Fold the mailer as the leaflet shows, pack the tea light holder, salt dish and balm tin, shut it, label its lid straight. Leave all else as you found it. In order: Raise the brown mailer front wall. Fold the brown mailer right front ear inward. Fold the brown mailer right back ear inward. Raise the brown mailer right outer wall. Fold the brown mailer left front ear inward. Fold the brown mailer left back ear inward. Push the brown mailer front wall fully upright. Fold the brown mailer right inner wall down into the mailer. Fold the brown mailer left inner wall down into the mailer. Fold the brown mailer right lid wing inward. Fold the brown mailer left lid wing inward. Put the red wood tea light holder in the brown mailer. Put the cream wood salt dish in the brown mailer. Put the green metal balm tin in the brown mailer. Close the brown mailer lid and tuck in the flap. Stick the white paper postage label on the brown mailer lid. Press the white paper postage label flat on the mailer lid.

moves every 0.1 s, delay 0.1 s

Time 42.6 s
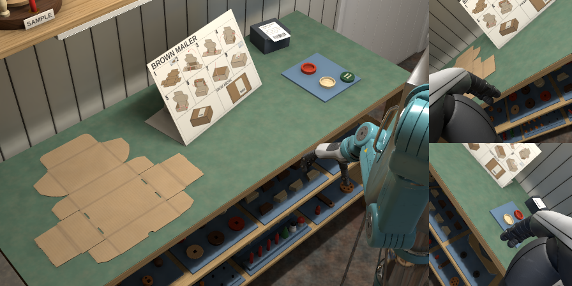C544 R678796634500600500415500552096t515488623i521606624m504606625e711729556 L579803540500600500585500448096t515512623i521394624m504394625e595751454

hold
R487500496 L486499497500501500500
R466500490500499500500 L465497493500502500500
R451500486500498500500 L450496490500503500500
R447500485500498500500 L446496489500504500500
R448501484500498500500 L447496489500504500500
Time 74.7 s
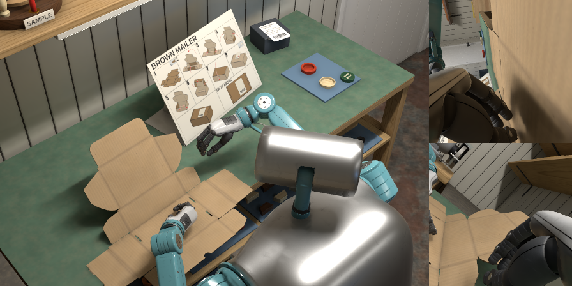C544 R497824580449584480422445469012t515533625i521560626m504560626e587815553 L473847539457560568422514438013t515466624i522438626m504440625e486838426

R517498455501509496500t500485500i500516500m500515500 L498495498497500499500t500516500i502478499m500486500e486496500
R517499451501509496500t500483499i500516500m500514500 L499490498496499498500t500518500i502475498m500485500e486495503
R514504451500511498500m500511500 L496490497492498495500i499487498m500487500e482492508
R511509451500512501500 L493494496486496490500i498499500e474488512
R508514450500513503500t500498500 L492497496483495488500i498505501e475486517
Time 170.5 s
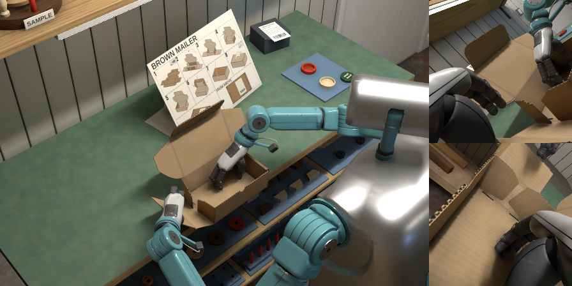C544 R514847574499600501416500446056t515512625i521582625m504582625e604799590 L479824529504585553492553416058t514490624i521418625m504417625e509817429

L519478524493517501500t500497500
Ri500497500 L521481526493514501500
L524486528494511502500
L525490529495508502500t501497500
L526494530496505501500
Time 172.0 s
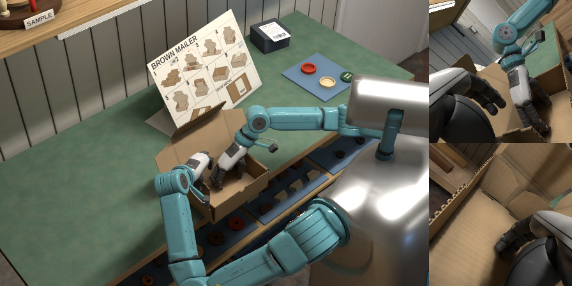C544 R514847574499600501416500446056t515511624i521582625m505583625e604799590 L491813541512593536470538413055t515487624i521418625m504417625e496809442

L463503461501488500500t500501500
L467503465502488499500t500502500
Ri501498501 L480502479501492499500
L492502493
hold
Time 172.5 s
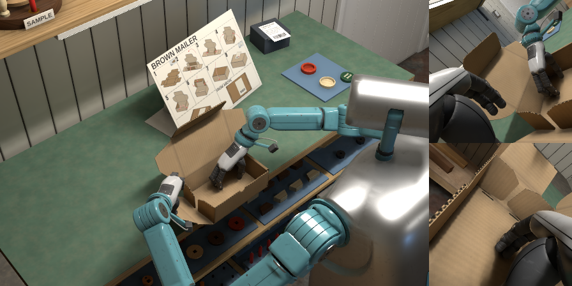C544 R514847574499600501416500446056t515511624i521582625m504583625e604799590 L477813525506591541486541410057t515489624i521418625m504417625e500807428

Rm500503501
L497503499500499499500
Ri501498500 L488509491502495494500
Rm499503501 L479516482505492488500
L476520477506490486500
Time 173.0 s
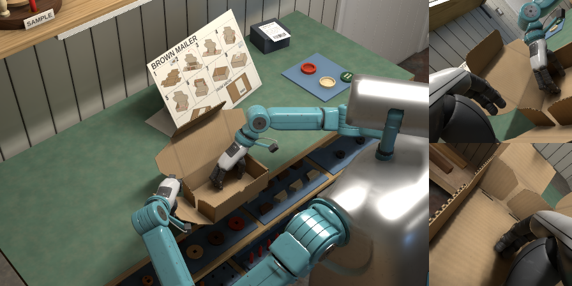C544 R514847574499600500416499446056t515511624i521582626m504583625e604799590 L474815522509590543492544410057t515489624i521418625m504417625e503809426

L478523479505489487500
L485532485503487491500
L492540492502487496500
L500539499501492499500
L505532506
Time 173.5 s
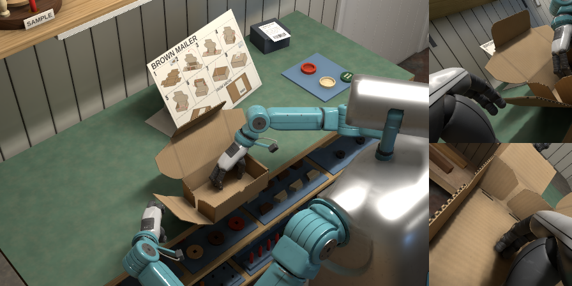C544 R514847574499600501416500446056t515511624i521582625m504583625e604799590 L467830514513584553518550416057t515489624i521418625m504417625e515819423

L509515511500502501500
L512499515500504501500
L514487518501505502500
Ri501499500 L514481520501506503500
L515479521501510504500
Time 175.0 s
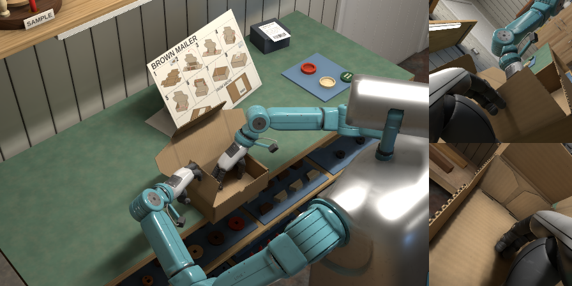C544 R514847574499600501416500446056t515511624i521582625m504583625e604799590 L488822545528586543454551427056t515489624i521419626m504417625e498815456

L506519521501514501500
Rm499502502 L504521517500510501500
L503521512498506504500
Rt501503500 L503516508495502510500
Ri500499501 L503511506493500513500i500501500
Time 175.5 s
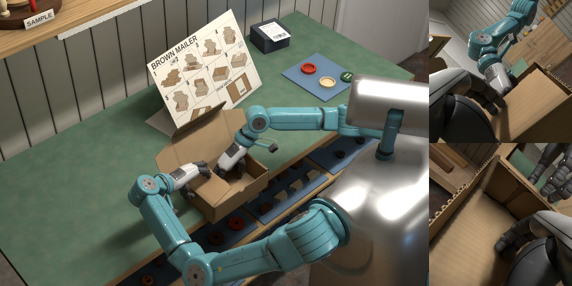C544 R514847574499600501416500446056t515511624i522582625m504583625e603799590 L491831554532588536439548437058t515489624i521416625m504417625e498814468

L501506504495499509500
hold
hold
hold
L499505501498500504500i500505500m500505500
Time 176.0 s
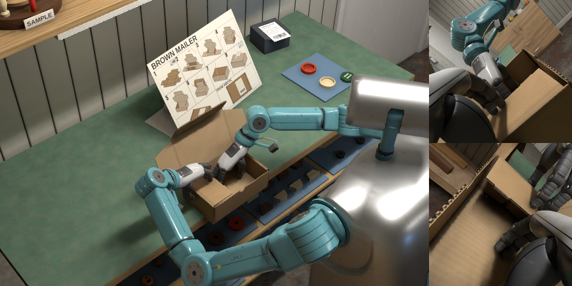C544 R514847574499600500416499446056t515511624i522582626m504583625e604799590 L492833554522593531435537434059t515490624i521417625m504417625e498813468

L499507501496499508500
Ri499500500m500502501 L499508500495498510500i500505500
L499508500495499511500t500499500i500501500m500499500
L499509500495499511500t500492500i500503500m500501500
L498508501496498510500
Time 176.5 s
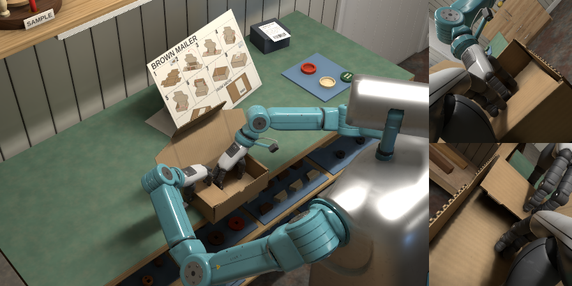C544 R514847574499600500416500446056t515512624i521582625m504583625e604799590 L491836554507597524431522431055t515489624i521420625m504420625e497812466

L498508500498498510500t500493500i500505500m500503500
L497508500500499511500t500495500i500506500m500504500
Rm501501501 L497509500500499511500t500496499i500506499
L497508500501498510500t500495499i499506499m500504499
L497507500502498510500t500496499i499506499
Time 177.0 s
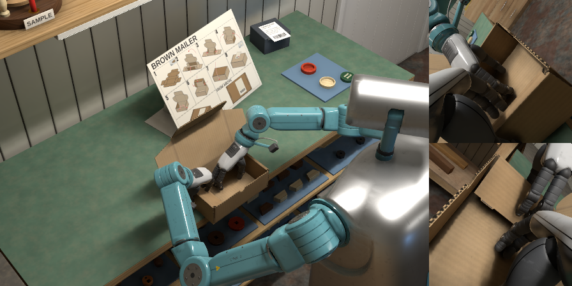C544 R514847574499600500416500446056t515512624i521582625m504583625e604799590 L490839553487597521430507429041t516480624i522425625m504424625e497813463

Rt502502501 L497507499504498510500t500497500m500503500
L497507499506499510500t500497500
L496506499507499510500i500504500m500502500
L496506499508499510500t500498500i500504500m500502500
Ri499500500 L496506500508499510500t500498500i500505500m500503500
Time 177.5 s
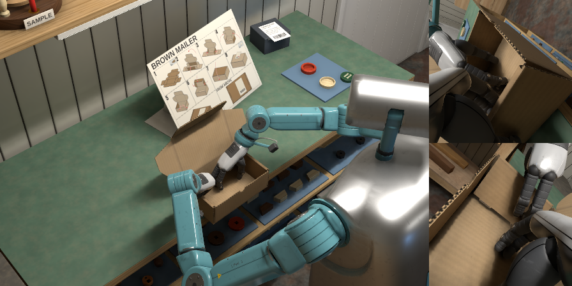C544 R514847574500600501416500446056t515512625i522582625m504583625e603799590 L489841553469590530432500427033t516476624i521429625m504428625e499816455

Rm501501501 Lt500498500
Rt502501500i498500500 Lt500497500i500504500m500502500
L499502501500500500500t500496499i500505499m500503500
Rm502500501 Lt500495499i500506499m500503500
Lt500494499i500507499m500503500
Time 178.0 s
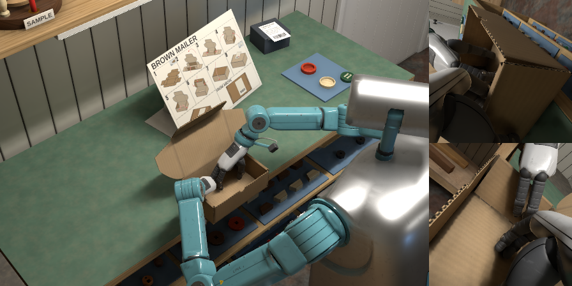C544 R514847574500600501416500446056t515512625i521582625m504583625e603799590 L488842553462586535432500426025t516472623i521432625m504432625e500816453

L499501501500500500500t500494499i500507499m500503499
L498502500504500504500t500494498i500508498m500503499
L497503500509501509500t500492498i499509498m500504499
Rt502501499 L496503499512501512500t500491498i499510498
L496503500512501513500t500491498
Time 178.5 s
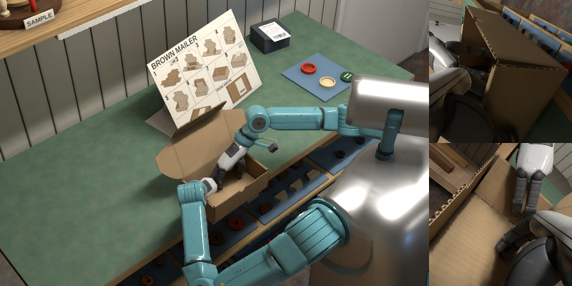C544 R514847574500600501416500446056t515512625i520582625m505583625e603799590 L488842553455579542432500427020t516469623i521434625m504435624e503818448

Ri500500501m500500502 L495503500510501511500t500490497i500512497m500504499
Rt502501500 L495501500507501508500t500489497
L494500501i499513496
Rt502501501i501500500 L494498501t500488496i499514496
L493497501t500487496i499515496m500504499
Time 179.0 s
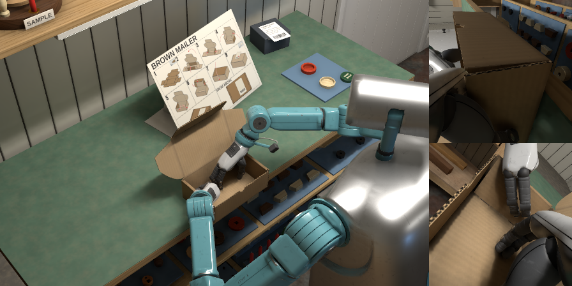C544 R514847574498600500416499446056t515511624i520582626m505582626e604799590 L488842553447567552430500429019t517468623i522433625m504436625e505819443

L493496501t500486495i499516495
Rm499500501 L494496501t499486495m500505498
R505519501 Lt499485495i498518494
Rt501501501 L495497501501499502500m500506498
Lt499482493i498521493m501508497
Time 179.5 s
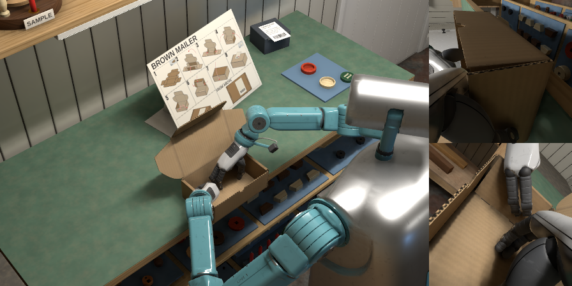C544 R513847574499600501416500446056t516511624i521582625m505582625e603799590 L487842552447567552430499428016t518466623i522434625m504436624e505819443

Lt499481493
Rt500501500 Lt499481493i499519494m500508498
Ri501501500m499501501 Lt499481492i499516494
L499496502t499480491i499514494m500506498
Ri502501500 L499495502t499479491i499515494m500507498
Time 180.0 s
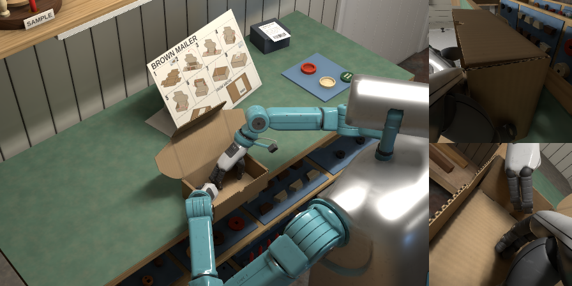C544 R513847574499600501416500446056t515511625i521582625m504582625e603799590 L486841552445566552431499428005t518462622i520443624m504442624e505819442

Rm499501501 L499493502
R505518502 L499492502t498478491i500516494m500508497
L499492502
Lt498477490i500517493m501509496
L499495501
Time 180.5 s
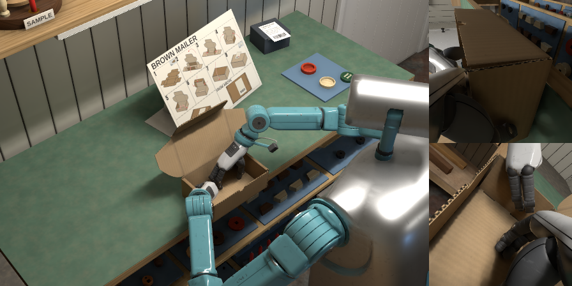C544 R513847574498600500416499446056t516511625i521582625m504582625e604799591 L486840553445566552430499428005t518462623i521443625m504442624e504819443

hold
R506519501t499501499i501501501
hold
Rm499502502
Ri502501501
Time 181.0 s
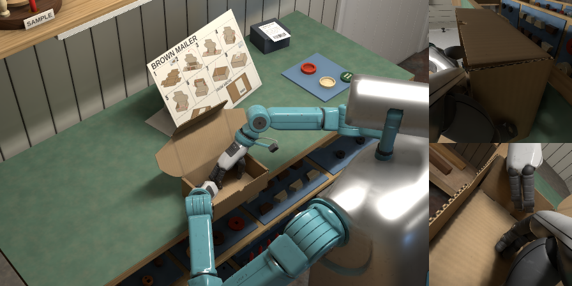C544 R513847574498600500416498446056t515512624i521582625m504582625e604799591 L486840553445566552431499428004t518462623i522444625m505442624e504819443

Lt496476489m500510495
Ri502501501 L499498500t495480491i498515494m500509496
Rt500500501 L499501500t495482493i498513495
L500503500t495484493i498512495m500508496
L500505500t495484494m500508497
L500507500t495485494i499511496m500507497
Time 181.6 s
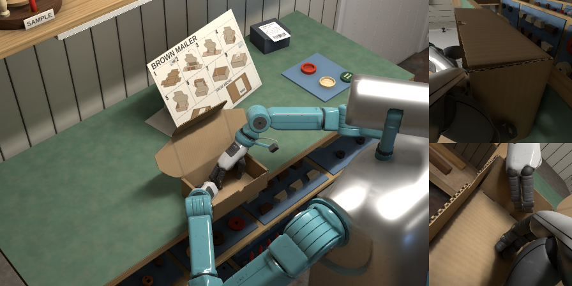C544 R513847574498600500416499446055t515513624i521583626m504583626e604799591 L486841553445565552431499428005t517462623i521444625m505442624e505819443

L500508500i499510496
Rt500498500i501500500 L499510500t496485494
Ri501499500m500501501 L499512500
L499514500t497486495i500509497
Rt500497500 L499517500
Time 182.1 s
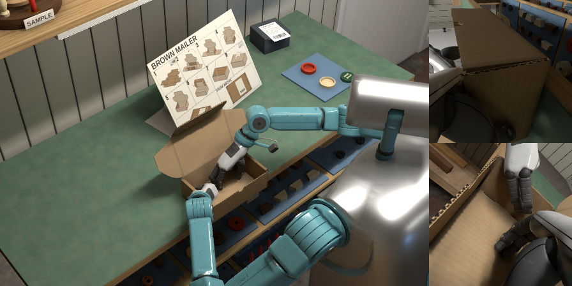C544 R514847574499600501416499446055t515513624i522583626m503583625e604799590 L486842553445564553431500428005t514463623i521444625m505443624e505819442

R504518501 L499519500t499486495
Rm501500501 L499519500t502486495i499508497
R505519501t501497501i500499500 L499521499m500505498
L499523499t506485495i499509496m500504499
Rt501496501i500498500 L499524499
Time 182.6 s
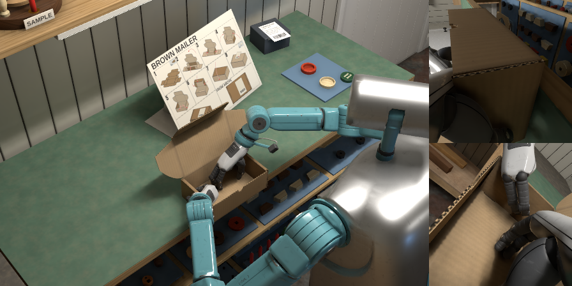C544 R514847574499600501416499446055t514513624i522583626m503583625e603799590 L486843553444564554431500428005t510463623i521445624m505443624e506820442

hold
Rm502500500
R505519502m502500501
Rt502495500
R505518502t502497500i500497500m501499500 Lt506483494i500510496
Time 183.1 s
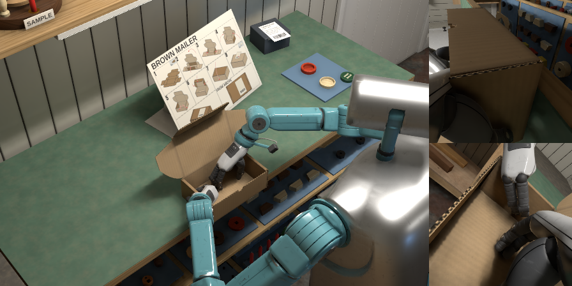C544 R514847574499600501416500446055t514513625i521583625m504582625e603799590 L486844553445564553431500428005t510464623i521445624m505443624e506820443

R503503501500500498500t501505500i500492500m500495500 L499519499t507475490i499515494m500507497
R502485501501500499500t501504500i500489500 L499515499499500500500t508475489i499515493
R500479503t500504500i500493500m500495500 L500512501500500500500t508474489i499516493m500508497
R500484506t500504500i500496500m500495500 L501509505
R505492516500500499500t500504500m500495500 L504509514
